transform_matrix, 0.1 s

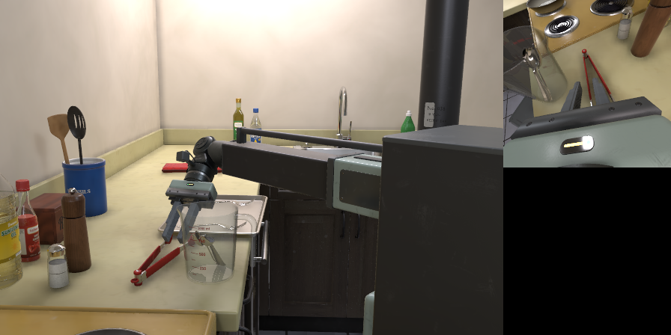R -112 735 57, -68 -37 -63, -48 87 0, 26. Camera -654 -128 410, 66 73 -19, 74 -67 0
matrix: -0.552 -0.484 -0.679 -0.112 -0.308 0.875 -0.374 0.735 0.775 0.003 -0.632 0.057; gripper: 0.026

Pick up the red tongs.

matrix: -0.540 -0.484 -0.688 -0.112 -0.302 0.875 -0.379 0.735 0.786 0.003 -0.618 0.032
